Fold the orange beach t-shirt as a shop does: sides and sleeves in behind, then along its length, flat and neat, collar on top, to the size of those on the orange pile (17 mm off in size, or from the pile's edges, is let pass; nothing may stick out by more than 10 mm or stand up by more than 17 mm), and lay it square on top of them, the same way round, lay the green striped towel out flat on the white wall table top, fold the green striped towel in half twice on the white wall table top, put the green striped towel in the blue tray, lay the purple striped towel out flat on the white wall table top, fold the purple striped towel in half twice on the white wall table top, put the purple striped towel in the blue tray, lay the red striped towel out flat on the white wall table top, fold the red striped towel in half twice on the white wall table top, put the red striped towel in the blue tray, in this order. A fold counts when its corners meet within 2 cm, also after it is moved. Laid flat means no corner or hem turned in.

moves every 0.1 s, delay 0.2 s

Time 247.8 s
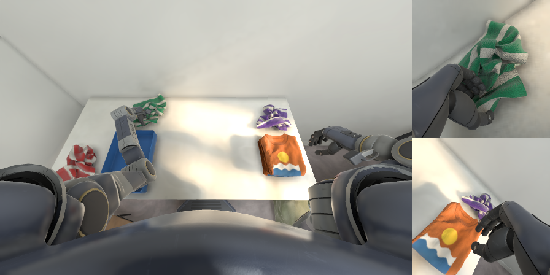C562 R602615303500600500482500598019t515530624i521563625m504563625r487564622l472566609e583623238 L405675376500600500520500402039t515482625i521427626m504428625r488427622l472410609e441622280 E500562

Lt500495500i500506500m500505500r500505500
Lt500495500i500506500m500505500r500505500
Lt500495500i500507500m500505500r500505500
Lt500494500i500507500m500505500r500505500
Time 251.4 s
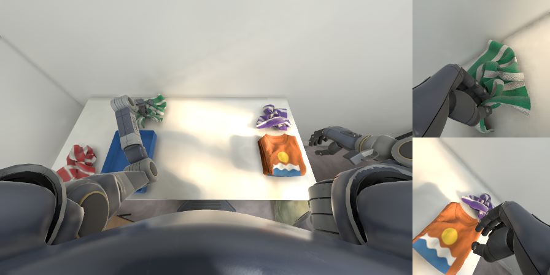C562 R602615303500600500482500598019t515530624i521563625m504563625r487564622l472566609e583623238 L413659378500600500520501402008t515473625i522450626m502451627r487452622l472413610e444622280 E500562

L523471499
L525472499
L527473499
L527476499
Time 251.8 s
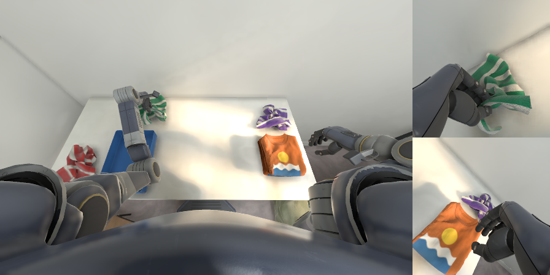C562 R602615303500600500482500598019t515530624i521563625m504563625r487564622l472566609e583623238 L424647378500600501520501402008t515473625i522450626m502451627r487452622l472413610e446622281 E500562

L528480499
L529485499
L529490499
L529496497
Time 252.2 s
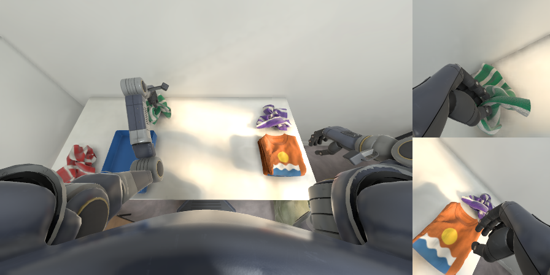C562 R602616303500600500482500598019t515530624i521563625m504563625r487564622l472566609e583623238 L436637378499600501520501402008t515473625i522450626m502451627r487452622l472413610e449621283 E500562

L530499496
L532501493
L534501491
L534501489
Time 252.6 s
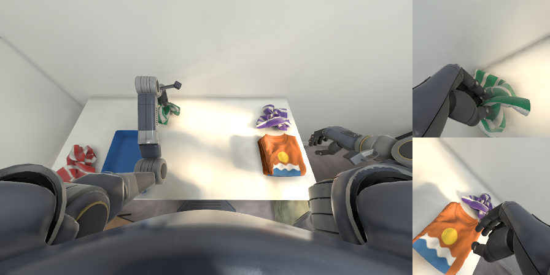C562 R602616303500600500482500598019t515530624i521563625m504563625r487564622l472566609e583623238 L449636377500600500520500402008t515473625i522449626m502451627r487452622l472413610e453621282 E500562

L534502487
L534502486
L533502485
L530503484
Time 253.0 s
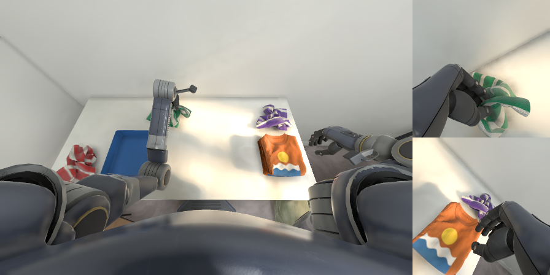C562 R602616303500600500482500598019t515530624i521563625m504563625r487564622l472566609e583623238 L465637372500600500520501402008t515473625i522449626m502451627r487452622l472413610e456622279 E500562

L524502486
L512501492
hold
hold
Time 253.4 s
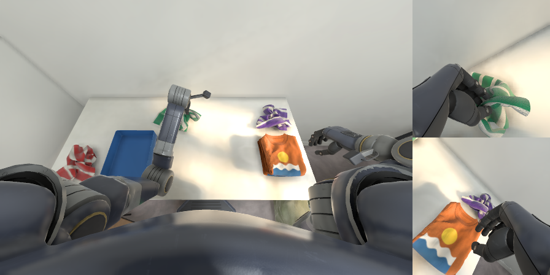C562 R602616304500600500482500598019t515530624i521563625m504563625r487564622l472566609e583623238 L477638366499600501520501402008t515473625i522449626m502451627r487452622l472413610e458624276 E500562

hold
hold
hold
hold
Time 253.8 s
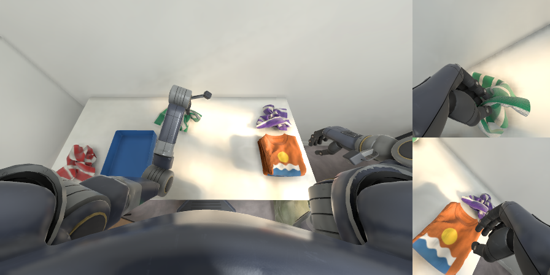C562 R602616304500600500482500598019t515530624i521563625m504563625r487564622l472566609e583623238 L477638366500600500520500402008t515473625i522450626m502451627r487452622l472413610e458624275 E500562

L499498499
hold
hold
L499500499
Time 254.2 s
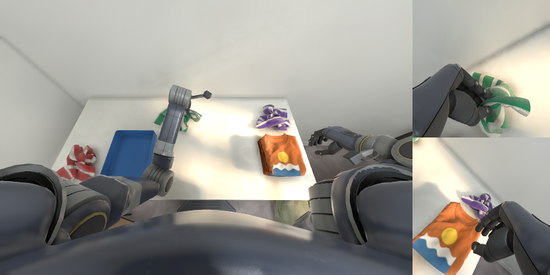C562 R602616304500600500482500598019t515530624i521563625m504563625r487564622l472566609e583623238 L477638366500600500520500402008t515473625i522450626m502451627r487452622l472413610e458624275 E500562

hold
hold
hold
hold
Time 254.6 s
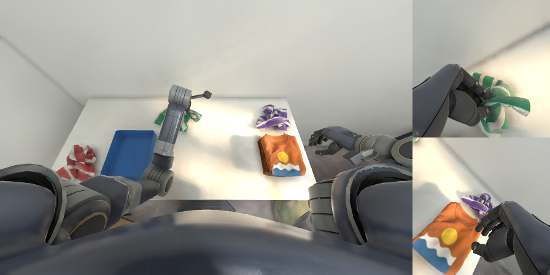C562 R602616304500600500482500598019t515530624i521563625m504563625r487564622l472566609e583623238 L477638366500600500520500402008t515473625i522450626m502451627r487452622l472413610e458624275 E500562

hold
hold
L504500496
L510502492
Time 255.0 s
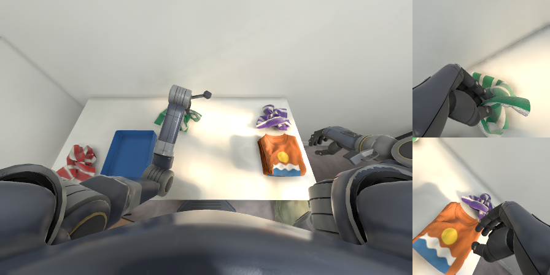C562 R602616304500600500482500598019t515530624i521563625m504563625r487564622l472566609e583623238 L477638366500600500520500402008t515473625i522450626m502451627r487452622l472413610e458624275 E500562

L516503488
L521504485
L524506481
L524508478
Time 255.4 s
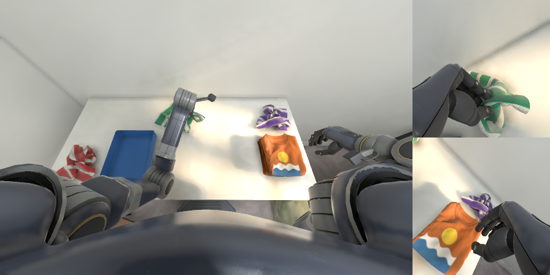C562 R602616303500600500482500598019t515530624i521563625m504563625r487564622l472566609e583623238 L482639363500600500520500402008t515473625i522450626m502451627r487452622l472413610e459624274 E500562

L522508477
L519509476
L517510474
L516511473
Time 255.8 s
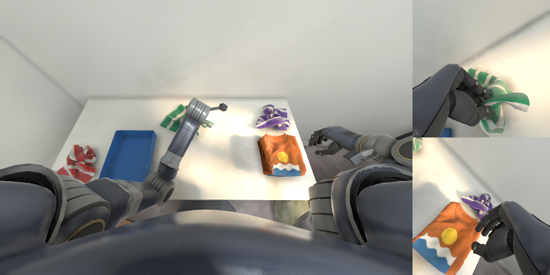C562 R602616304500600500482500598019t515530624i521563625m504563625r487564622l472566609e583623238 L493643354500600501520501402008t515473625i522449626m502451627r487452622l472413610e459626269 E500562

L514511471
L513512470
L512513470
L510513470
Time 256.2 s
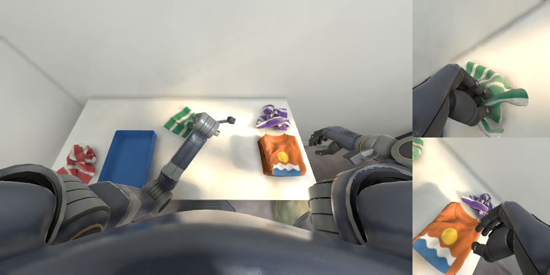C562 R602616304500600500482500598019t515530624i521563625m504563625r487564622l472566609e583623238 L500648342500600501520501402008t515473625i522449626m502451627r487452622l472413610e457628262 E500562

L509513469
L507514469
L505514469
L504513469
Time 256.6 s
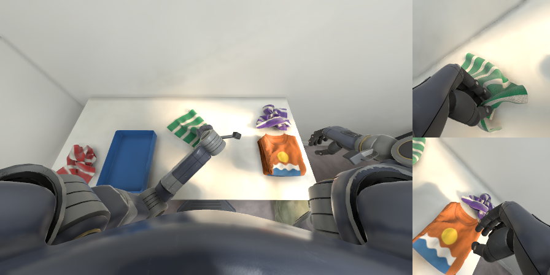C562 R602616304500600500482500598019t515530624i521563625m504563625r487564622l472566609e583623239 L504654329500600501520501402008t515473625i522449626m502451627r487452622l472413610e453629256 E500562

L504513469
L504513469
L504514469
L503514468
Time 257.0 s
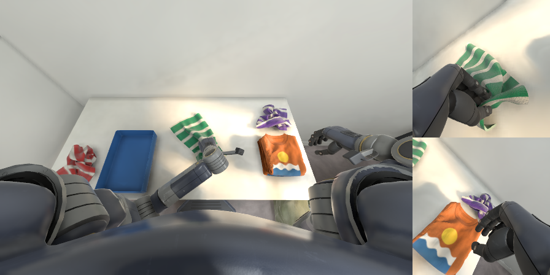C562 R602616304500600500482500598019t515530624i521563625m504563625r487564622l472566609e583623239 L507660316500600501520501402008t515473625i522450626m502451627r487452622l472413610e448630249 E500562

L501513470499500500500
L500511474
L500509480
L499506485
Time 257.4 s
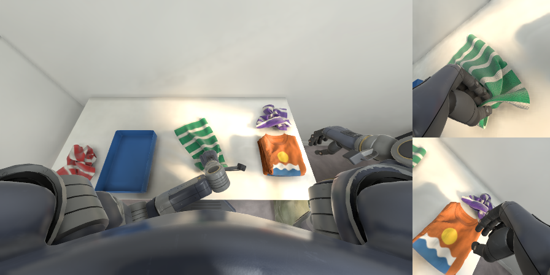C562 R602616304500600500482500598019t515530624i521563625m504563625r487564622l472566609e583623239 L508666303500600500520500402008t515473625i522450626m502451627r487452622l472413610e443629245 E500562

L499503492
hold
hold
hold
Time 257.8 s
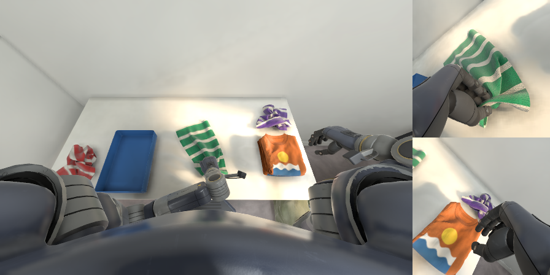C562 R602616304500600500482500598019t515530624i521563625m504563625r487564622l472566609e583623239 L508668298500600500520500402008t515473625i522450626m502451627r487452622l472413610e441629244 E500562

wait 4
L499502499t504459483i496522489
L499504499t503469489i498512494m502503496r500497499l501502500
L499504499t501492497i499491500m501487499r499485501l501505501
L499503499t500508499i499479500m501480499r499471502l501507500
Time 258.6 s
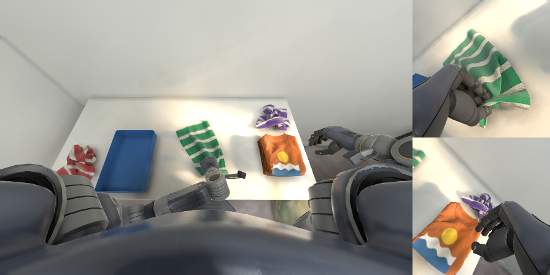C562 R602616304500600500482500598019t515530624i521563625m504563625r487564622l472566609e583623239 L508669298500600500520500402008t515473625i522449626m502450627r487452622l472413610e441629244 E500562

L499502499t499513500i499477499m501478500r500478500l501506499
Lt499514501i499480498m502482499r501489499l500500498
L499499499t499506500i499492499m501492499r501495498
L499497499t500501500i500499500m500499499l500498499
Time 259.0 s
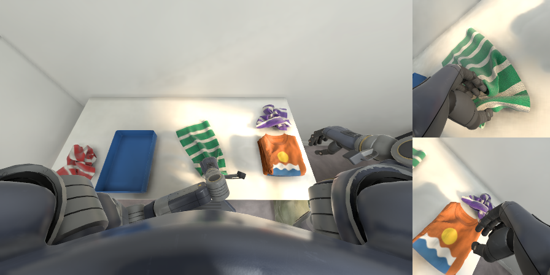C562 R602616304500600500482500598019t515530624i521563625m504563625r487564622l472566609e583623239 L508670298500600500520500402039t515481624i521426626m503427626r487426623l473423610e440629244 E500562

L499495499t500499500
L500493499i500502500
L500489499t500499500i500501500
L499486499
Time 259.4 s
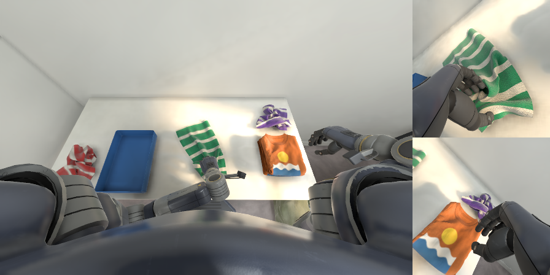C562 R602616304500600500482500598019t515530624i521563625m504563625r487564622l472566609e583623239 L508669298500600500520500402046t515484624i521422625m504423625r487422622l473420609e440629244 E500562

L499490499
L499496499
hold
hold
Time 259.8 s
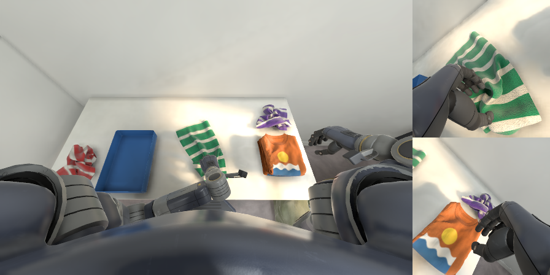C562 R602616304500600500482500598019t515530624i521563625m504563625r487564622l472566609e583623239 L508665298500600500520500402045t515483624i521423625m504423625r487422621l473420609e441629244 E500562

hold
L499490500t500496500i500504500m500504500r500504500l500504500
L498478502t500495500r500505500l500505500
L496468504501499500500t500495500i500505500m500504500r500505500l500505500
L494465507t500499500i500500501m500499500r500504500l500503500
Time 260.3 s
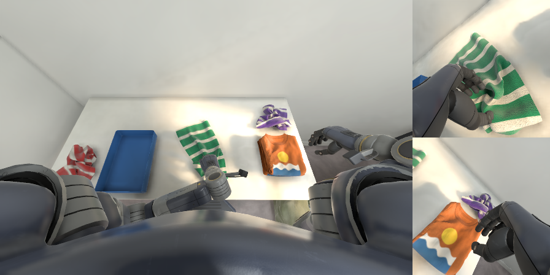C562 R602616304500600500482500598019t515530624i521563625m504563625r487564622l472566609e583623239 L508661298500600500520500402041t515482624i521425625m504425625r487424622l473423609e442629245 E500562

L491473511500499500500t501490498i500505499m500502500l500502500
L487485515500498500500t500498500i500502500m500503500r500501500
L481493522500497500500t501490498i500506499
L474498528500496500500t499503501i500499501
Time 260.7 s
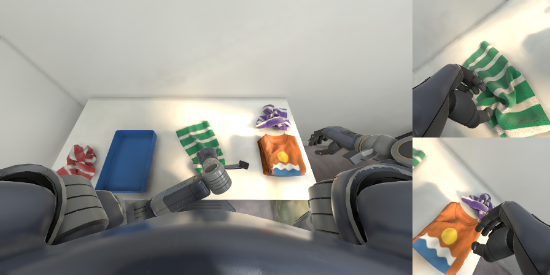C562 R602616304500600500482500598019t515530624i521563625m504563625r487564622l472566609e583623239 L505649302500600500522500402031t515474624i521430625m504427625r487429622l473427609e445630247 E500562

L469500533500496500500i500499500
L466500536500496500500
L464499538501496500500t500502500
L464499538501496500500
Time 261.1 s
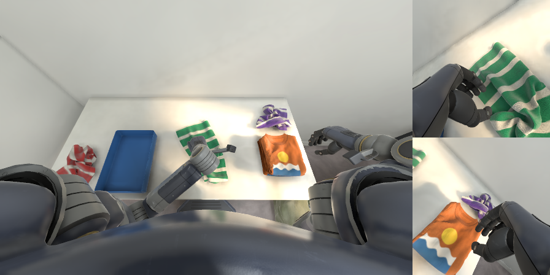C562 R602616304500600500482500598019t515530624i521563625m504563625r487564622l472566609e583623239 L494648316500600500527500404030t515475624i521430625m504430625r487429622l473427609e445630246 E500562

L467500537501496500500
L469502535501496500500
L472506533500496500500
L474512531500497500500
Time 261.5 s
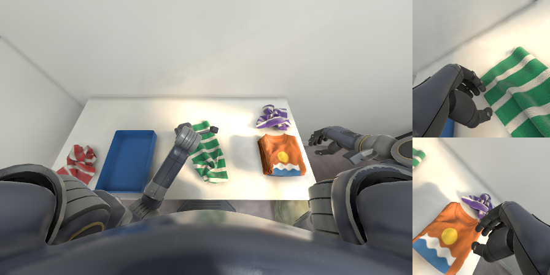C562 R602616304500600500482500598019t515530624i521563625m504563625r487564622l472566609e583623239 L479648332500600500533500406031t515477624i521430625m504430625r487429622l473427609e447630247 E500562

L475518530501497500500
L476523530501497500500
L478525527501498500500
L481524524501498500500
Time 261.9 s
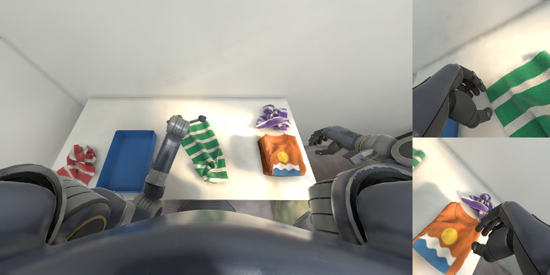C562 R602616304500600500482500598019t515530624i521563625m504563625r487564622l472566609e583623239 L468655347500600499538500407032t515477624i521430625m504430625r487429622l473427609e450629252 E500562

L486519518
L490513513501499500500
L495507506
hold
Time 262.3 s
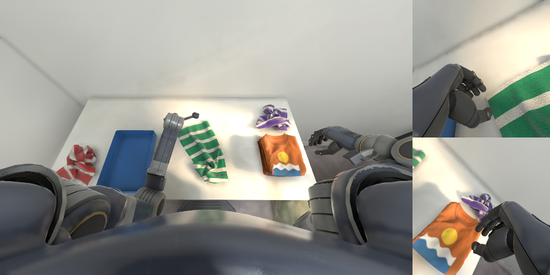C562 R602616304500600500482500598019t515530624i521563625m504563625r487564622l472566609e583623238 L461664356500600500540500408032t515477624i521430625m504430625r487429622l473427609e452629257 E500562

hold
hold
hold
L499504499
L499509499
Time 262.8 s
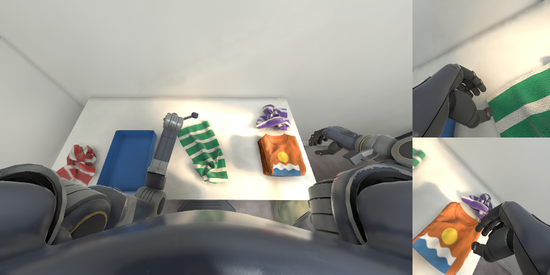C562 R602616304500600500482500598019t515530624i521563625m504563625r487564622l472566609e583623239 L460665358500600500540500408032t515477624i521430625m504430625r487429622l473427609e452629258 E500562

L498514498
L498517498
L498519498
L498518499
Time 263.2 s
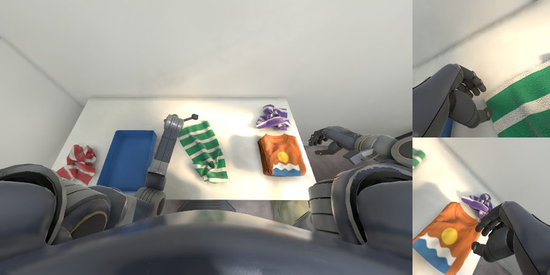C562 R602616304500600500482500598019t515530624i521563625m504563625r487564622l472566609e583623238 L460669357500600500540500408032t515477624i521430625m504430625r487429622l473427609e452629257 E500562

L499514499
L499510498
hold
L499503498
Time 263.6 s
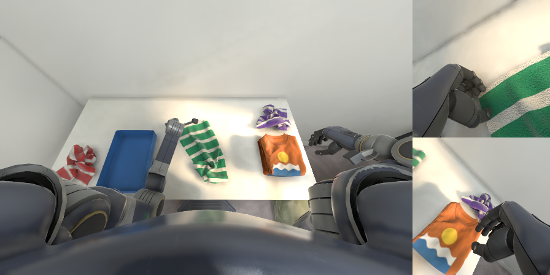C562 R602616304500600500482500598019t515530624i521563625m504563625r487564622l472566609e583623238 L459677357500600500540500408032t515477624i521430625m504430625r487429622l473427609e452629256 E500562

Lm500500501
L499503499
Lt500497500i500503500m500503500r500504500l500504500
L500503496t500496500i500504500m500505500r500505500l500505500
L501503494m500505500r500505500l500505500
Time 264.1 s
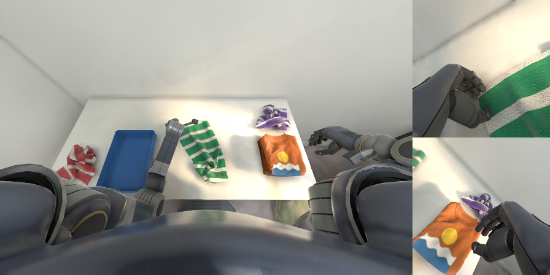C562 R602616304500600500482500598019t515530624i521563625m504563625r487564622l472566609e583623239 L459677358500600501540501408031t515477624i521430625m504430625r487429622l473427609e451629256 E500562

L501503493t500496500i500504500m500505500r500505500l500505500
L502503493t500497500i500504500m500505500r500505500l500505500
L502503493t500498500i500504500m500505500r500505500l500505500
L501503493t501498501i500504500m500505500r500505500l500505500
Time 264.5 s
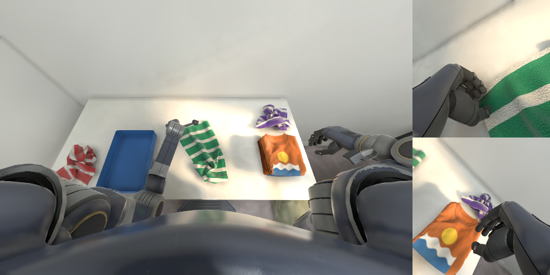C562 R602616304500600500482500598019t515530624i521563625m504563625r487564622l472566609e583623239 L460677356500600501540501408020t515471624i521435625m504436625r487436622l472434609e451629255 E500562

L501503494i500504500m500505500r500505500l500505500
Lt500498501i500505500m500505500r500505500l500505500
Lt500497501i500505500m500506500r500505500l500505500
Lt500497501i500506500m500506500r500505500l500505500
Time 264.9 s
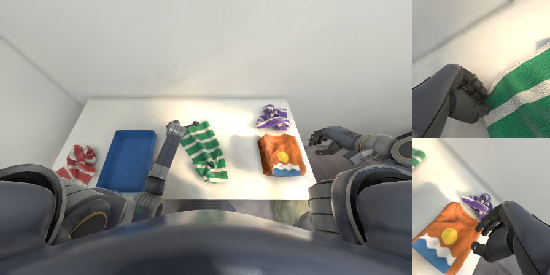C562 R602616304500600500482500598019t515530624i521563625m504563625r487564622l472566609e583623239 L461677355500600501540501408011t515466624i521439625m504442626r487443622l472441609e451629253 E500562

Lt500495500i500506500m500506500r500505500l500505500
Lt500493499i500507499m500507499r500505500l500505500
Lt500498499i500508499m500503498r500505500l501505500
Li500507499
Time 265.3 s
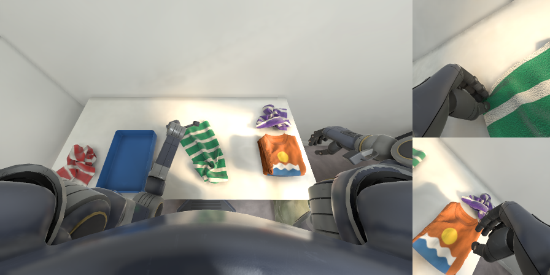C562 R602616304500600500482500598019t515530624i521563625m504563625r487564622l472566609e583623239 L461677355500600501540501408004t515464625i521444626m503446627r487449622l472447609e451629254 E500562

Li500508498
Lt501483494i499509496m501507497
Lt503469487i498515493m501510496
L499503497t505459479i498521489m501513494
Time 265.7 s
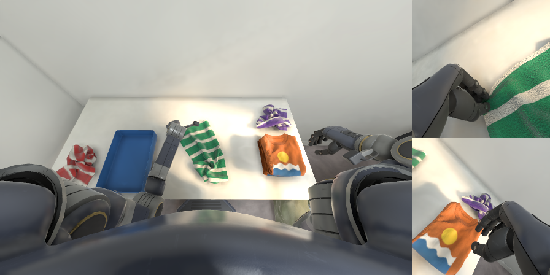C562 R602616304500600500482500598019t515530624i521563625m504563625r487564622l472566609e583623239 L461677355500600501540501408003t515466625i521449626m503447626r487453622l473451609e451629254 E500562

L498499497
L498494498500500500500
L499486499501500501500i499524489
L500478500502501501500t505462480
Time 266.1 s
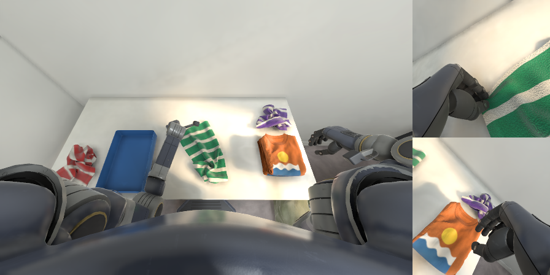C562 R602616304500600500482500598019t515530624i521563625m504563625r487564622l472566609e583623239 L461676354500600500540501408000t515462624i520446626m502451625r487453622l473451609e451629253 E500562

L500476499502501501500
L500477499502501501500m503510495
L500481500502501501500
L499487500
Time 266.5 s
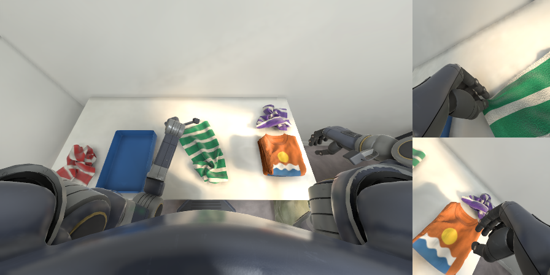C562 R602615304500600500482500598019t515530624i521563625m504563625r487564622l472566609e583623239 L461668354498600503539504408000t514459624i522447626m502451625r487453622l473451609e451629253 E500562

L499493500
hold
Lt505469482
Lt506472484
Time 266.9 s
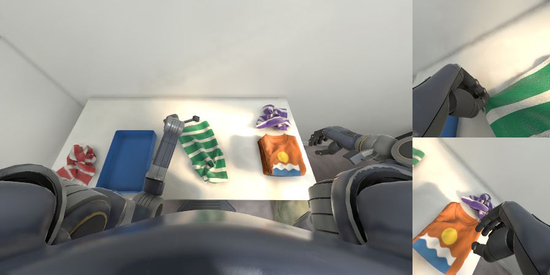C562 R602616304500600500482500598019t515530624i521563625m504563625r487564622l472566609e583623238 L461663355498600505538505408000t514452622i522450625m501450626r487453622l473451609e451629253 E500562

Lt506473484m504512494
Li497521490
R498499500t500495500i500505500m500505500r500506500l500505500 L499498499501500500500t506472483i497522489m504513493
R496499502500500501500t500487500i500514500m500514500r500510500l500513500 L500492500502501500500t506472484
R492498504500500502500t500485500i500515500m500515500r500515500l501512500 L502485501503502501500
R489497507499501504500l500508500 L503478503504504502500
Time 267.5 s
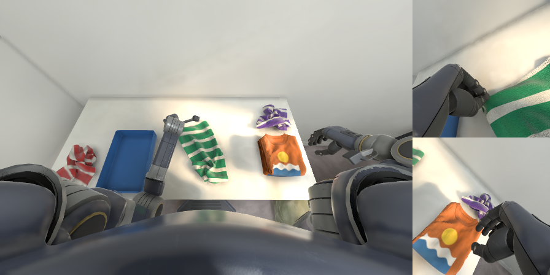C562 R602615304500600500483500598024t515527624i521567625m504567625r487567622l472569609e583623239 L461662355498600505538506408000t513451621i522450626m501450626r487453622l473451609e451629253 E500562

R486496510499502505500l500505500 L504471504505505502500
R483496512499502506500 L505466505506505502500
R482496514499501507500l500501500 L505463506507505502500
R482497515499501507500 L505462506507505502500
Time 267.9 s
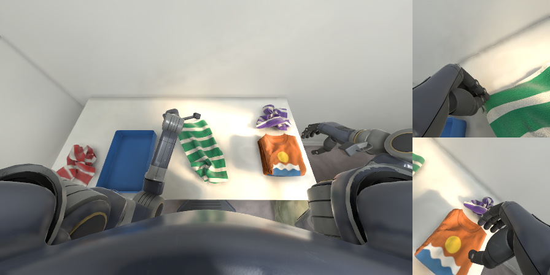C562 R597614308493600499484500599050t515514624i521579625m504579625r487580622l473581609e585622240 L463652357496599512533513406000t513450621i522450626m501450627r487453622l473451609e451629254 E500562

R482498515500502507500 L505462507508506502500
R482499516500503508500 L506462507509506502500
R482499516500502509500 L505462507509505502500e507498509
R482499517500502509500 L506462508509505502500
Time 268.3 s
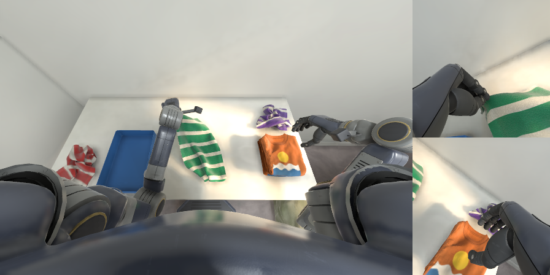C562 R589613315483598498487500599051t515514624i521580625m504579625r487580622l473582609e587622244 L465635360494597524524525406000t513450621i522450626m501450627r487453622l473451609e452629257 E500562

R482500517500503510500 L507463508510505502500
R482500517501503510500 L506463509510505502500
R482500518502503510500 L506463508510505501500
R482500518502503510500 L506463508510505501500
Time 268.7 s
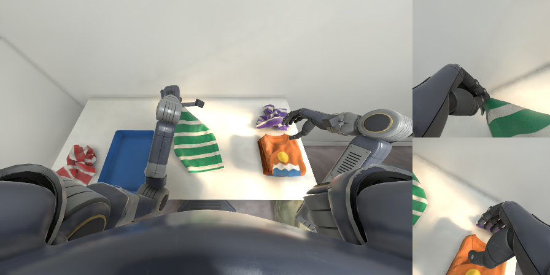C562 R580614323468595498490499600051t515514624i521580625m504579625r487580622l473582609e586622248 L468619365493592538516539409000t513450621i522450626m501450627r487453622l473451609e454628261 E500562

R482500518501503510500 L505463508510504501500
R482500517502503510500e496502503 L505463508509504501500
R483501516502504510500 L505463507509504501500
R483501516502504510500 L505462507509504500500
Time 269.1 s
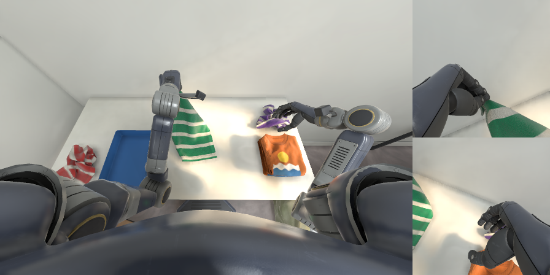C562 R572614331454589501495496600051t515514624i521580625m504580625r487580622l473582609e584623251 L471602369494586551509552415000t513450621i522450626m501450627r487453622l473451609e457627267 E500562

R483502516502504510500 L505462507508504500500
R483503516502504510500 L505462507508504500500
R484503515503504510500 L505463506508503500500
R485503514503504509500 L504466505507503500500
